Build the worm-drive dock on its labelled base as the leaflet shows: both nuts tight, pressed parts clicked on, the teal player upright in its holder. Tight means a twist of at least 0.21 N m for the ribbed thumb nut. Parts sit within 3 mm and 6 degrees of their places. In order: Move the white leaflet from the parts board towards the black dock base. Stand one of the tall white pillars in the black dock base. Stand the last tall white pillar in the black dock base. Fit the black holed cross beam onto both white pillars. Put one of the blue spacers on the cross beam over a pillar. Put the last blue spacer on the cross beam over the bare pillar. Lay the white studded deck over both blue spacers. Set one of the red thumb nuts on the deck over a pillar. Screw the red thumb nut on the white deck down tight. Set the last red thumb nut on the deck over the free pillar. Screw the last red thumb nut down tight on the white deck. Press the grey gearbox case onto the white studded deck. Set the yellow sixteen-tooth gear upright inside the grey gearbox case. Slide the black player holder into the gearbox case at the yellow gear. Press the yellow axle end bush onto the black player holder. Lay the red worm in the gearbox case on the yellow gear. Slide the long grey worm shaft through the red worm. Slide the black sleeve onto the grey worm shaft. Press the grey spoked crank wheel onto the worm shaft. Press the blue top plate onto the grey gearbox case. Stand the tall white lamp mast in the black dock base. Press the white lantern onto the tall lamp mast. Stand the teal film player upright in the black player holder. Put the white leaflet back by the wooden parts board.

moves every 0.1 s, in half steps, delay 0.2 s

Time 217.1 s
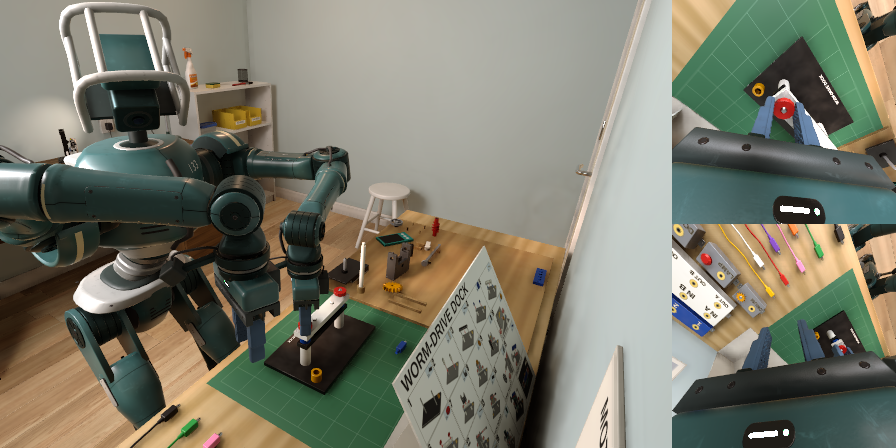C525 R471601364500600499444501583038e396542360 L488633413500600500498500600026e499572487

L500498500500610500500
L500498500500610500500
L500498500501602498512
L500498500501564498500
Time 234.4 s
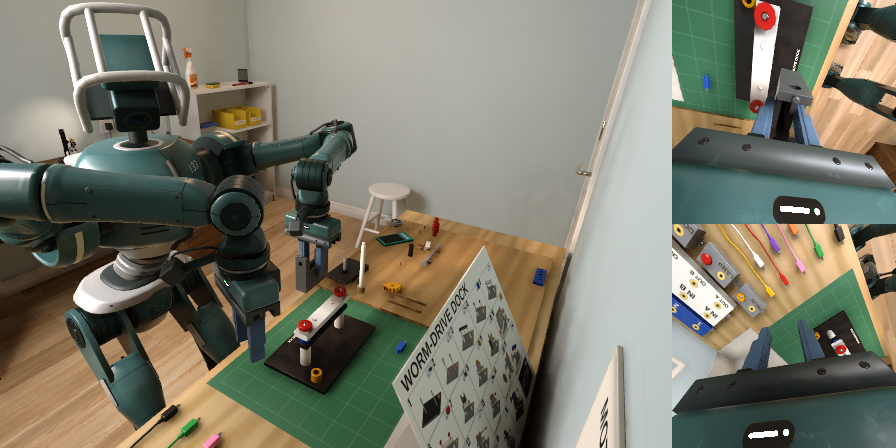C525 R471601364500600499444501583038e396542360 L491616436500600500415500552027e503562512

L517534485
L507522499
hold
hold
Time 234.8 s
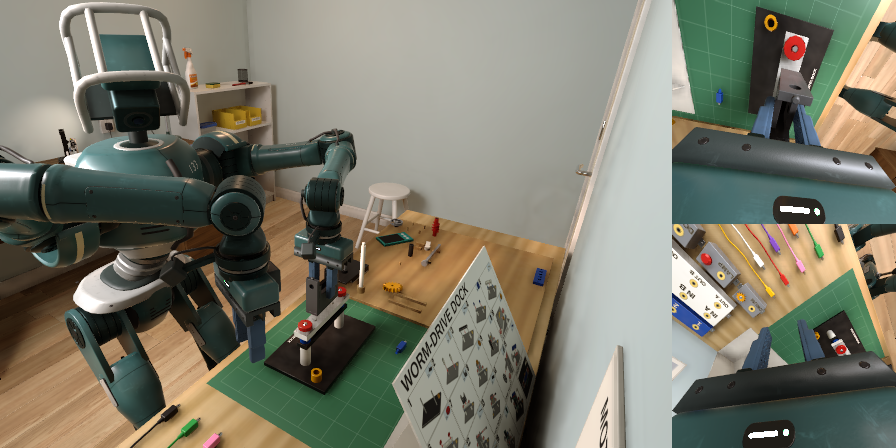C525 R471601364500600499444501583038e396542360 L496622427500600500414500551027e503565502

hold
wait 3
L501510503
L501518503503500499500
L502520501
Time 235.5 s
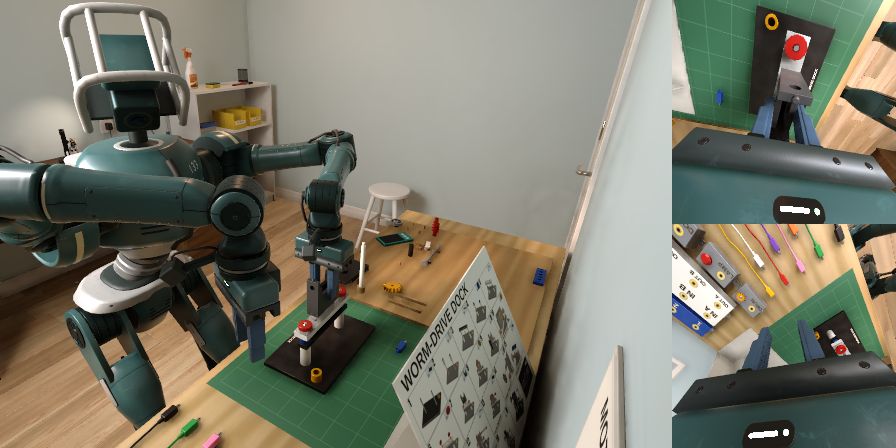C525 R471601364500600499444501583038e396542360 L496623427500600500414500551027e503566502

L501516498
L500516500
L500516500
L502524501
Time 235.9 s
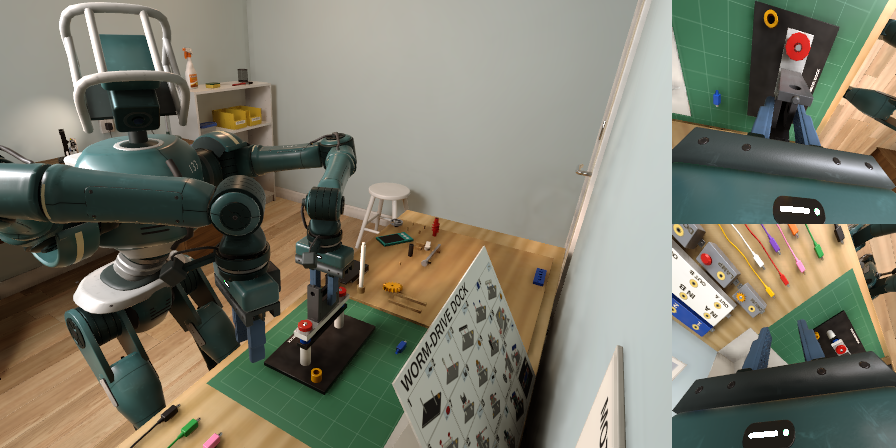C525 R471601364500600499444501583038e396542360 L497627428500600500414500551027e503568502

L502532501
L502538501
R503504497502500501500 L502544501
R503504497 L502546501
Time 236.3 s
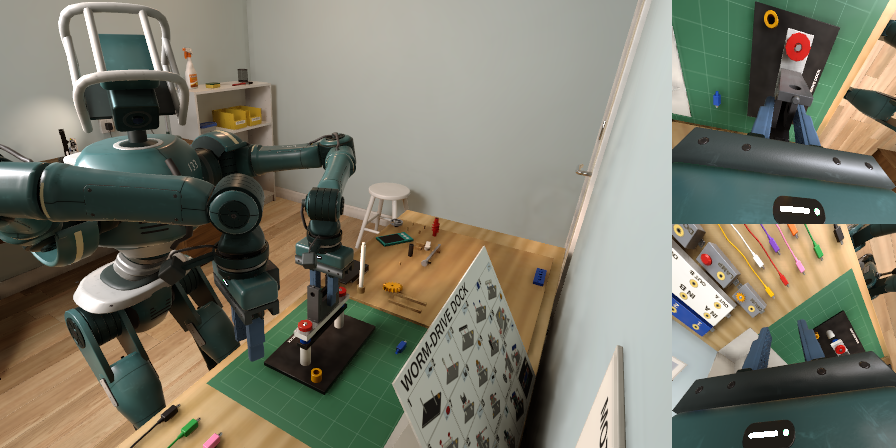C525 R471600364501600499444501583038e396542360 L497627428501600500414501551027e503568502

L502550501
hold
hold
L502536501
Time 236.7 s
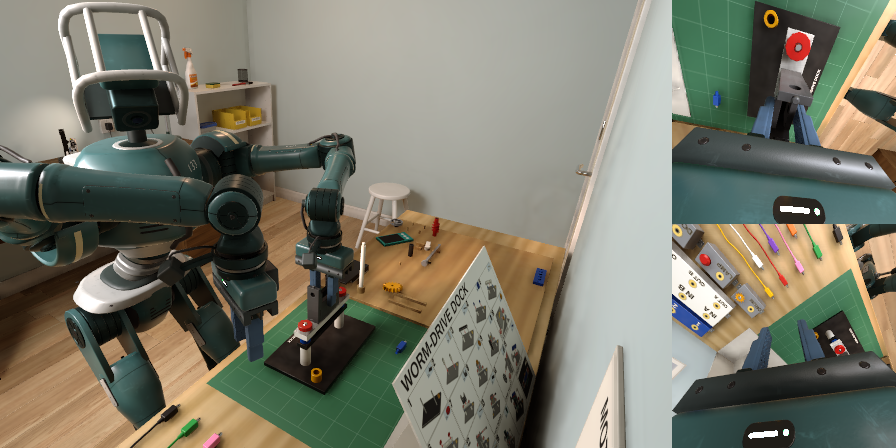C525 R470601364501600500444501583038e396542360 L497627428501600500414501551027e503568502

L500522500
L500510500
L500500500
L500496500
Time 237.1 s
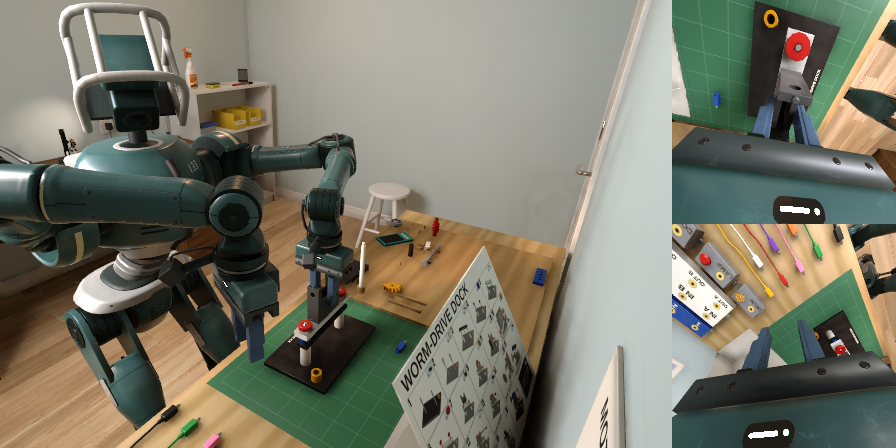C525 R471601364500600500444500583038e396543360 L497627428501600500414500551027e503568502

L500492500
hold
L500490500
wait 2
L500494500
L500498500502500501514
L500500500
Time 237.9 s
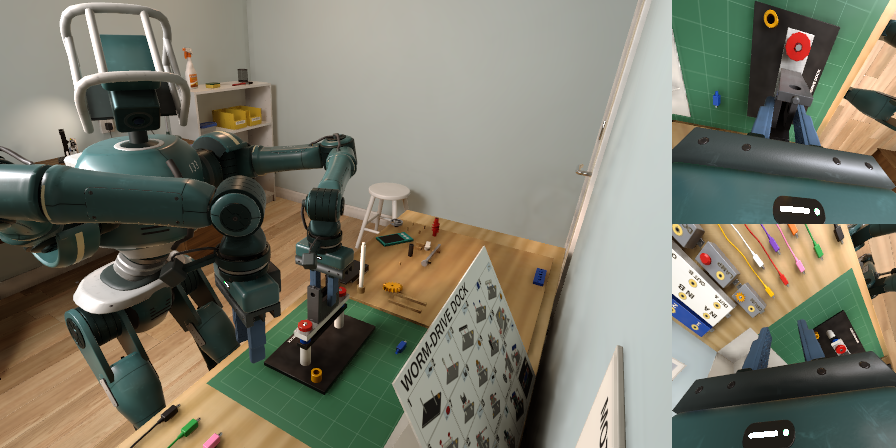C525 R471601364500600500444500583038e396542360 L497627428500600500414500551027e503568502

hold
hold
R500500500 L499500502
L499484502
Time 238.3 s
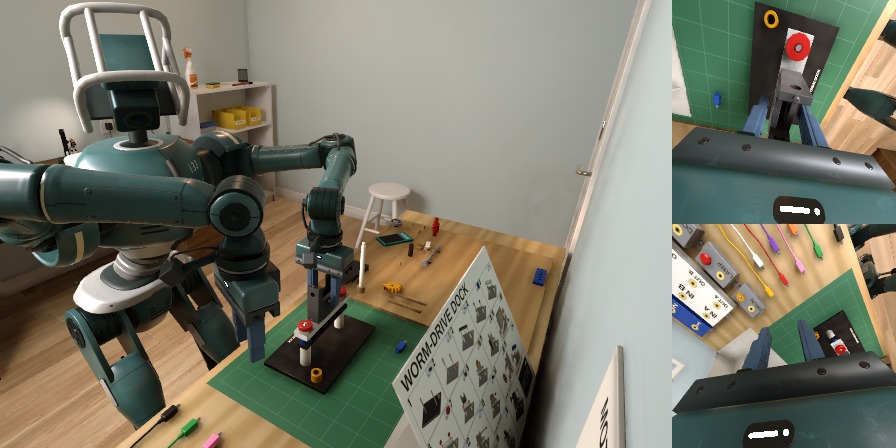C525 R471601364500600500444500583038e396542360 L497627428500600501414500551041e503568502

L500464500
L500448500
L498440499e492466499
L498448499
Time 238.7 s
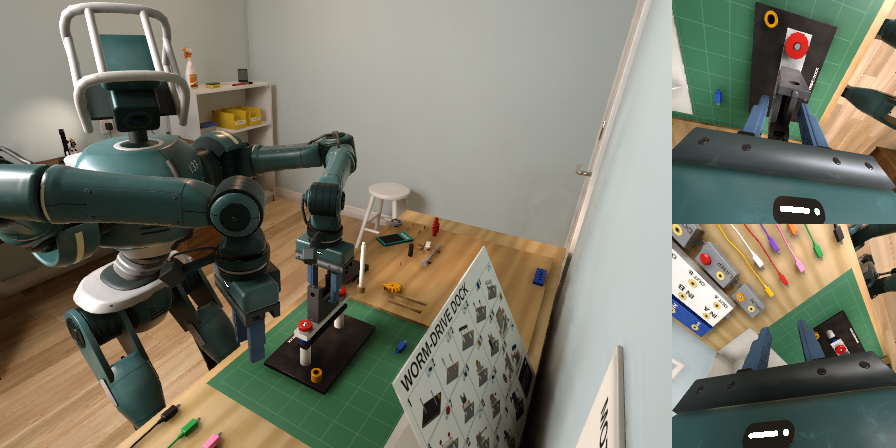C525 R471601364500600500444500583038e396542360 L497623428500600501414500551041e503566502

L500460500
L500478500
hold
hold
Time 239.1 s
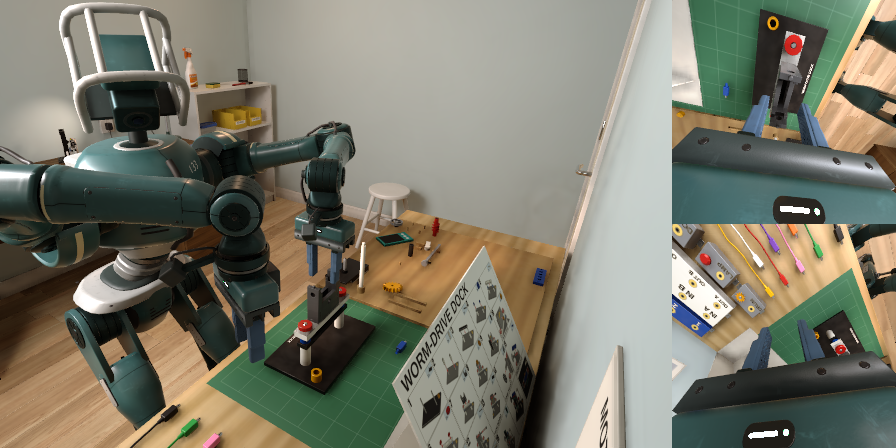C525 R471601364500600500444500583038e396542360 L496611428500600501414500551041e501560502

hold
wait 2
L520492493498494499531
L543482486497486501500
L571474487495476502500
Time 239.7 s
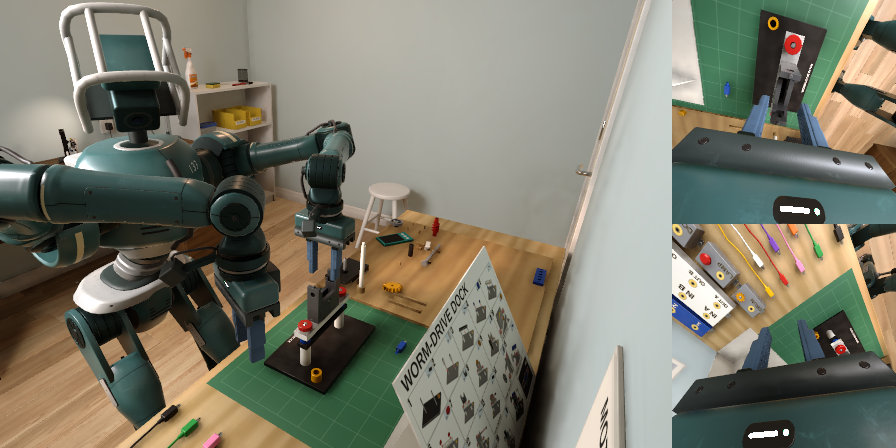C525 R471601364500600500444500583038e396542360 L498610427500600500413500549043e501560502

L593474496493470501500
L604480511492468503500
L606488527492468503500
L600500545493470501500
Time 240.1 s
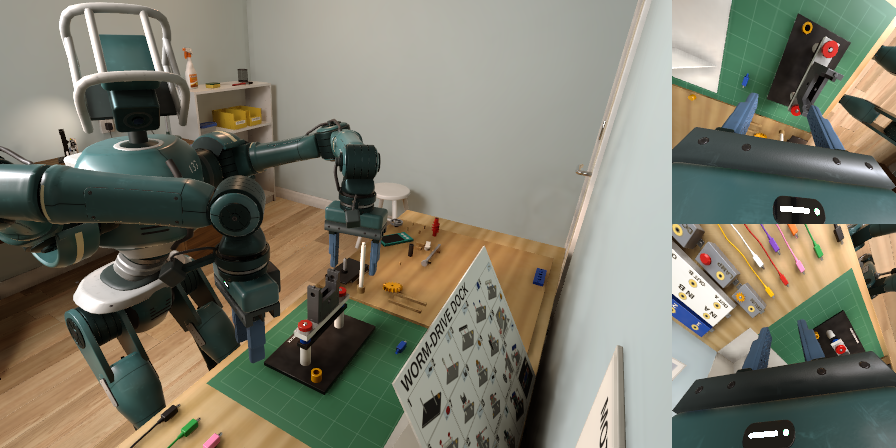C525 R471601364500600500444500583038e396542360 L517605426498600496405500530072e501560501

L593510557493470501500
L585522566493470501500
L575530575493472501500
L561540582493472501500
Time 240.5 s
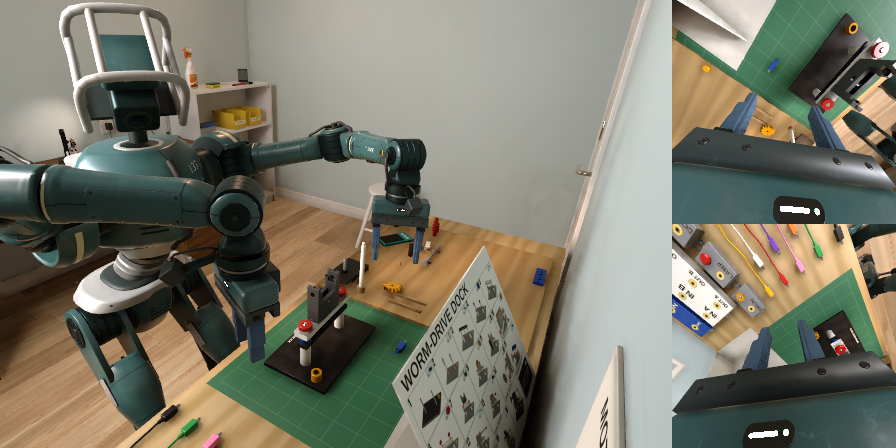C525 R471601364500600500444500583038e396542360 L538607438498599490400499507072e503563509

L548548586493472501500e505520576
L535556587493472501500
L522564586495472502500
L506572583495472502500
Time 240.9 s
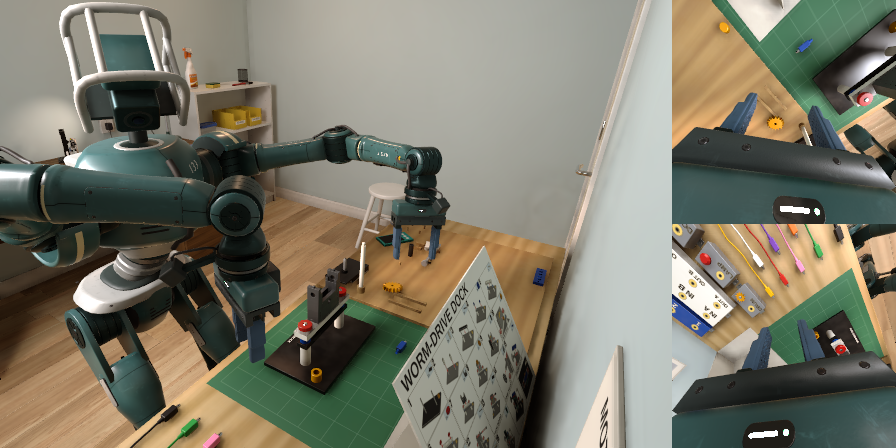C525 R471601364500600500444500583038e396542360 L549617457499599484401497486072e504569526

L492574579493474501500
L478576571493474501500
L469574558494476504500
L470558540497482503500
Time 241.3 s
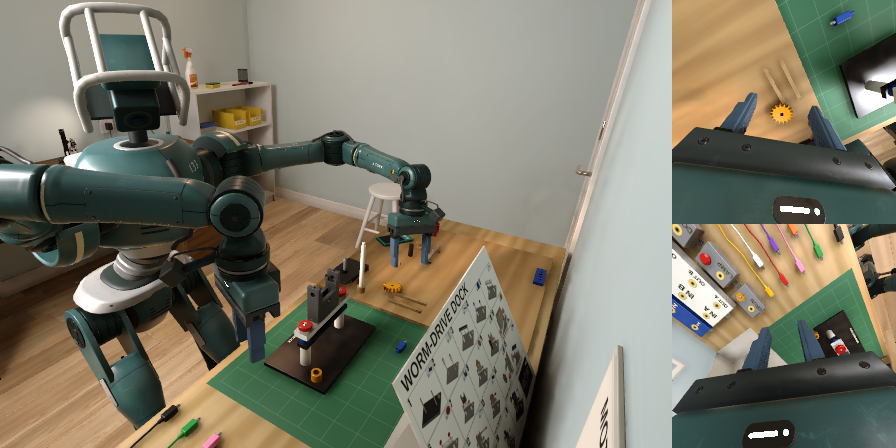C525 R471601364500600500444500583038e396542360 L548633475502598479406495466072e501576545

L479538524497488501500
L489518511
L497506503500498500500
hold
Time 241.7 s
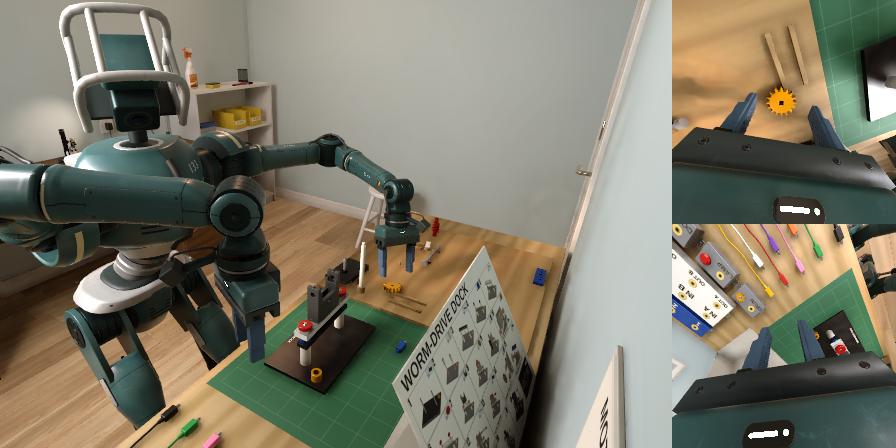C525 R471601364500600500444500583038e396542360 L543642481503597477410493457072e498579552

hold
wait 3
L498516504501498503500
L495532507505498504500
L496540505
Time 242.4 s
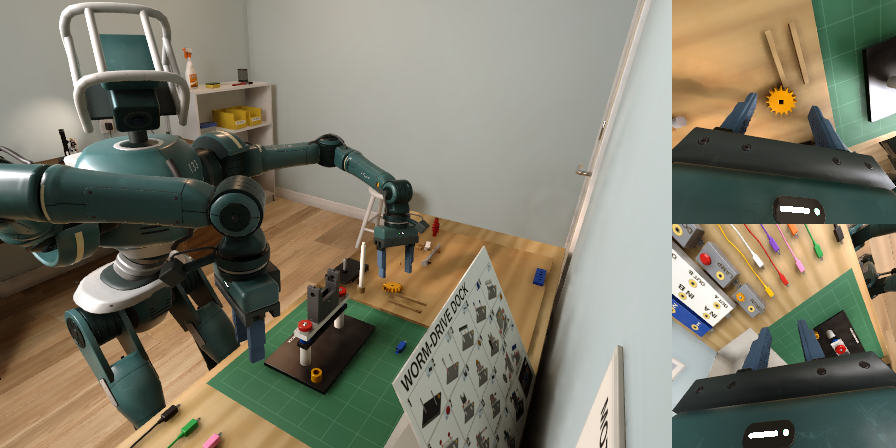C525 R471601364500600500444500583038e396542360 L543643481503597477410493456072e497580553

L497538503
L499534502
L500530500
L502516501500498500500
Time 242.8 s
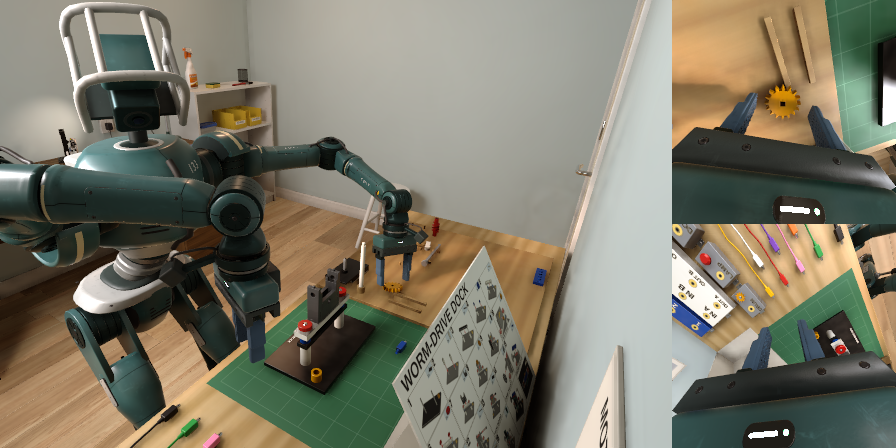C525 R471601364500600500444500583038e396542360 L542650482502598479411492455072e498582552

hold
L500500500
L500500500500500500460
L500500500500500500460
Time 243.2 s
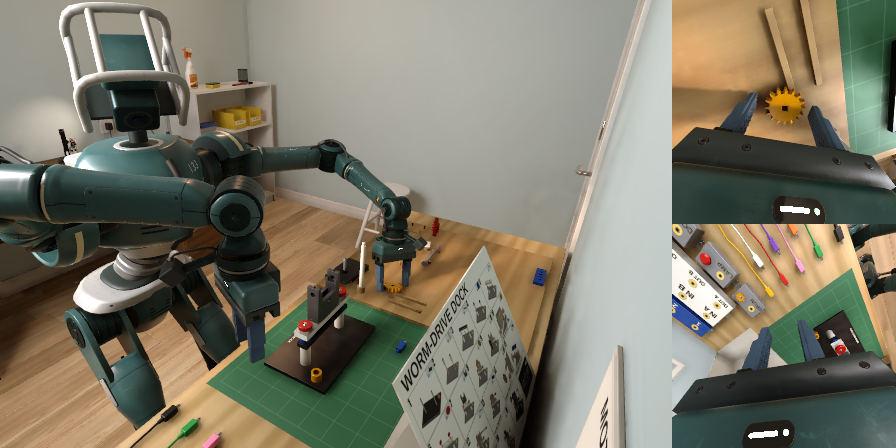C525 R471601364500600500444500583038e396542360 L542654482502598480411492455072e498583552

L500500500500500500460
L500500500500500500460
L500500500500500500460
L500500500500500500490
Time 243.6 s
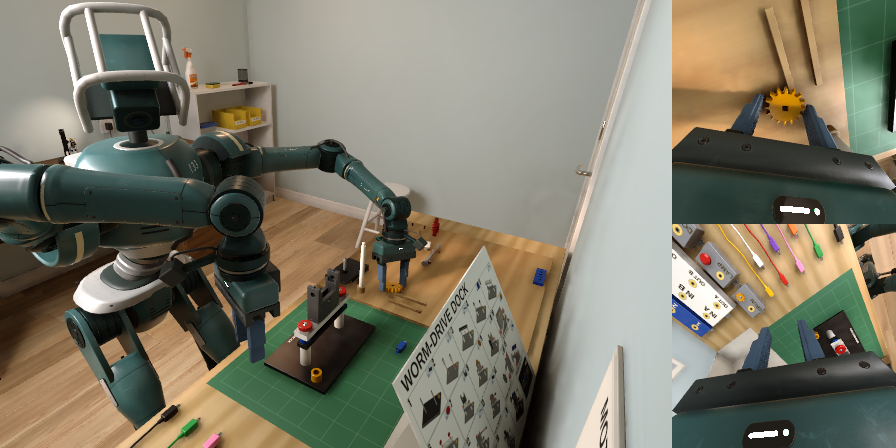C525 R471601364500600500444500583038e396542360 L542654482502598480411492454052e498583552

L500500500500500500490
L500500500500500500490
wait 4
R509496525502484494500 L500480500
R519494552504464486500 L502460494498504499500
R524490576506446481500 L516446477487516499500e505484493
R531488591508436475500 L530440454474532500500e509488478
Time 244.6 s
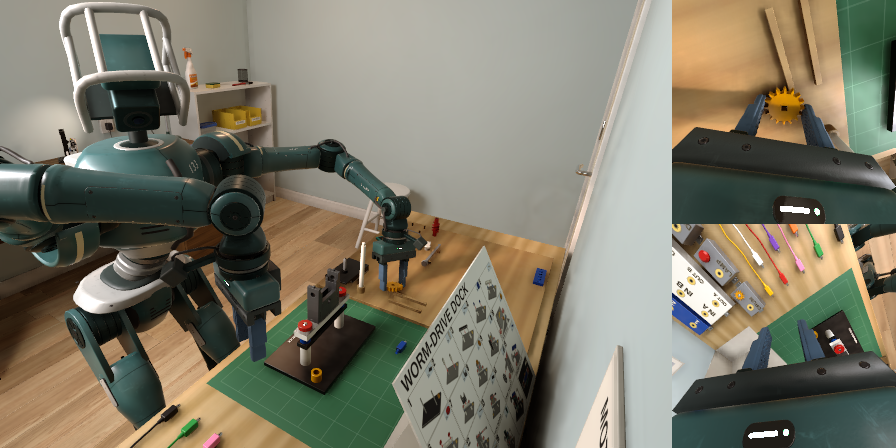C525 R472601366502600501440501580038e396542360 L542653482502598480411492455051e498583552

R534488599509432473500 L527430436463546500500
R533486601508430475500 L509422428455554498500
R532484603509430473500 L471420436453554498500
R531486602509430473500 L434426450455552498500
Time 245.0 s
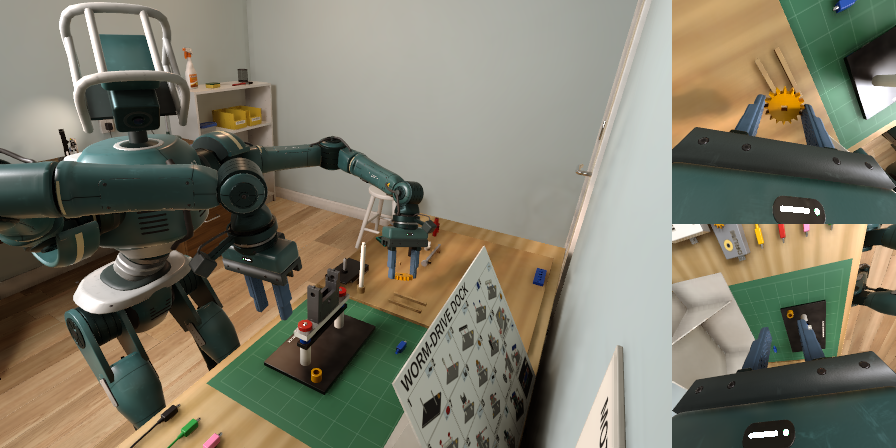C525 R478598385517598510411510545038e396544359 L547639473495593463404486477051e499581548

R529486601509430473500 L407434467460546498500
R528486603508430475500e539518515 L395444477466540499500
R528484603508430475500 L389452485472534499500
R528484603511430474500 L387458491476532501500
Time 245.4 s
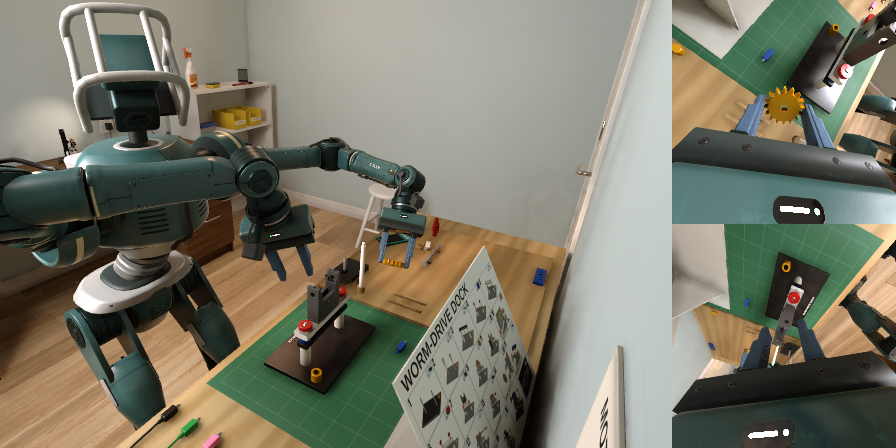C525 R485595407525593528404528495038e402548360 L534623461478576440403488520051e498582551

R527486600511430474500 L387462495478528501500
R525488600509432473500 L393466496480526502500
R521496594508440477500 L418474498485520500500
R518506581506452481500 L446484499489512500500
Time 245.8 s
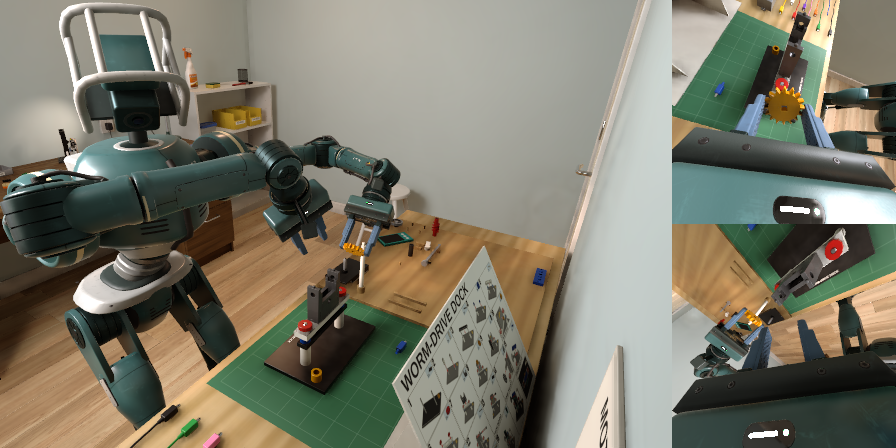C525 R492591433520584550431549446038e418556368 L507612459461563432412496547051e492583562

R513520557503472488500 L472492499
R509528534 L491500501499502502500
R505520515
hold
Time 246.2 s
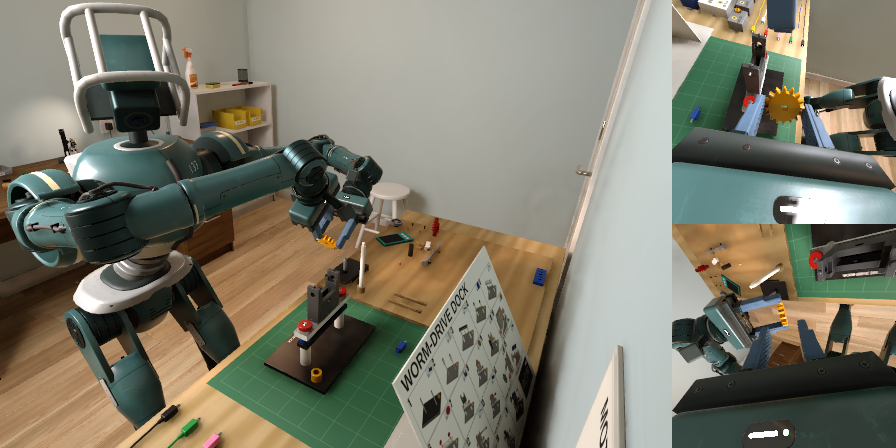C525 R495593448514581558456557431038e425560374 L497609459456558432416500554051e490583564

L500500500
hold
hold
hold
hold
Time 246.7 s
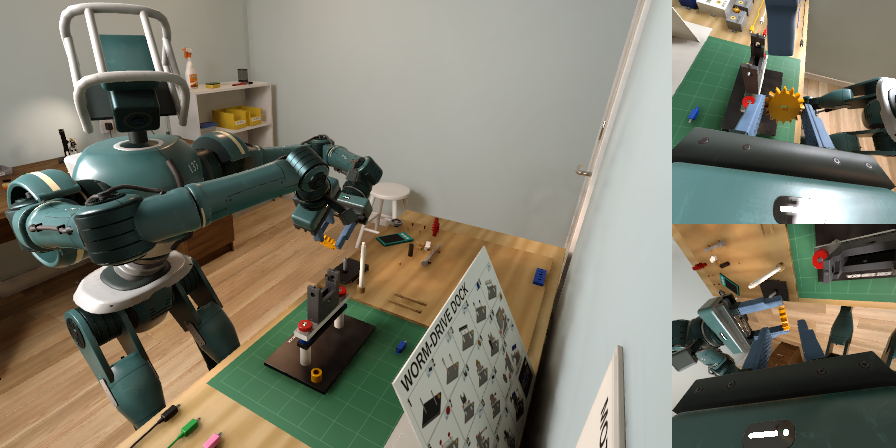C525 R495595450514580558456557431038e426561375 L497609459455558432416499554051e490584564

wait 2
R499514513505498498500
R499528523510496496500
R502534527510498496500
R502532527
R502528525
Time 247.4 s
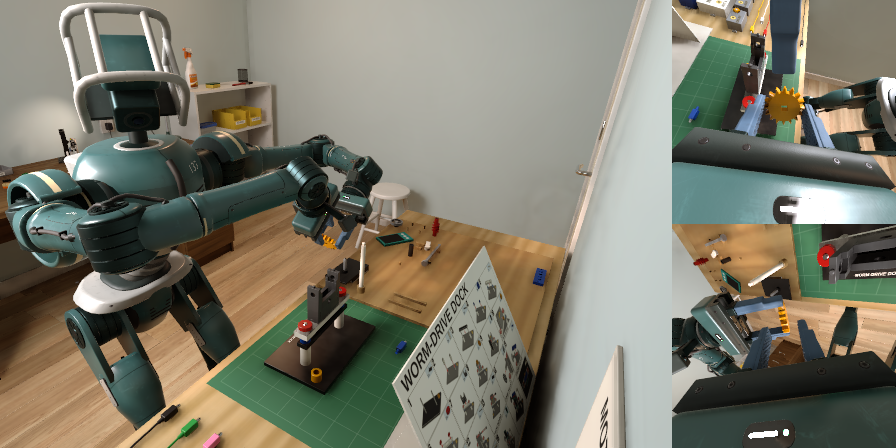C525 R495599453515577562458562433038e427564375 L497609459455558432416499554051e490584564

R504524521
R504514510
hold
R500500500501500498500
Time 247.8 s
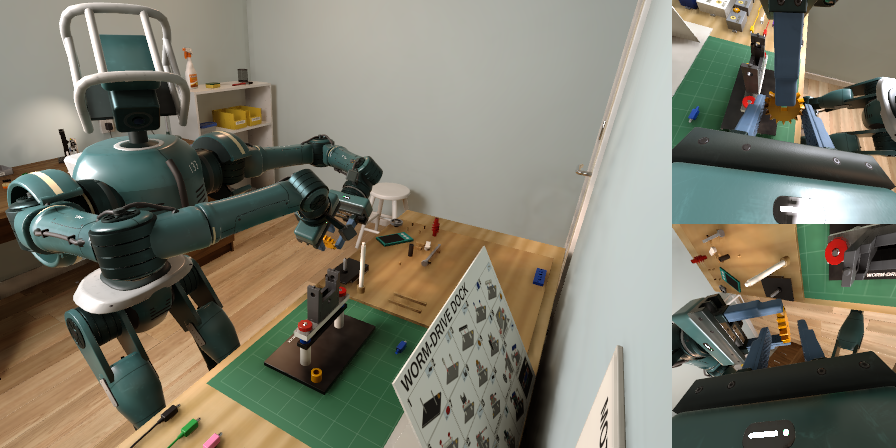C525 R496605458515576563458563434038e429568376 L497609459455558432416499554051e490583564

R500500500501500498462
hold
hold
hold
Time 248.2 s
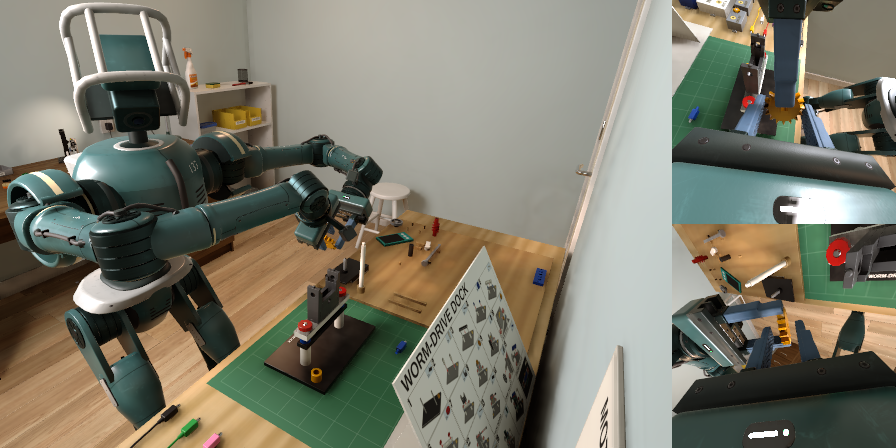C525 R496605458516576563459563434022e429568376 L497609459455558432416499554051e490584564

hold
hold
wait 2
L500500500500500500517
hold
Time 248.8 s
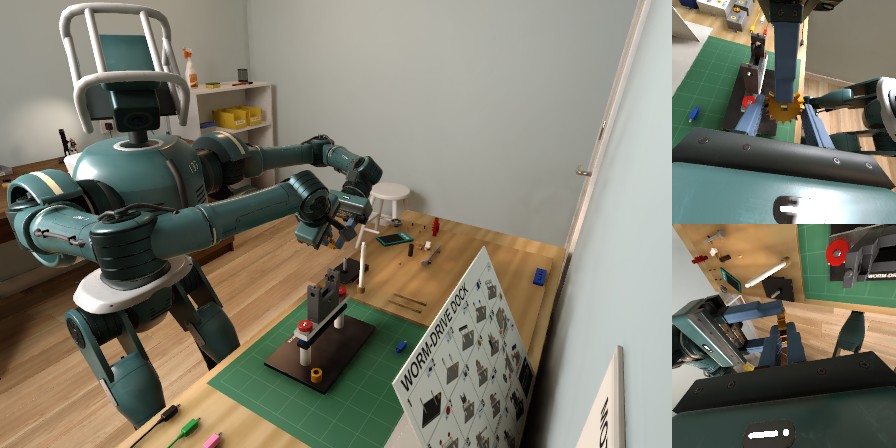C525 R496605458516576563459563434009e429568376 L497609459456558432416499554051e490583564

hold
hold
L502496505
L509488515e497488507
